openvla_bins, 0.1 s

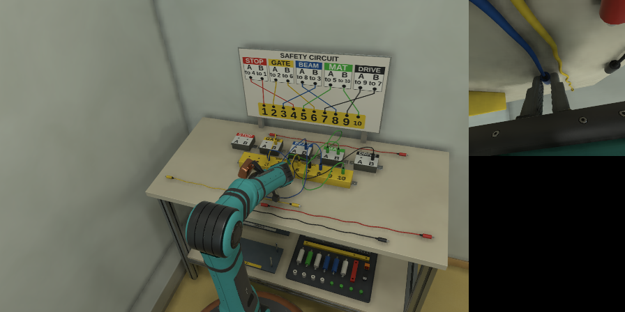R 47 135 1566, -57 29 77, -50 62 -60, 13. Base. Camera 1150, -14 -74 -66

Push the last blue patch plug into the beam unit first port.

128 127 127 128 128 128 0 128 128 128
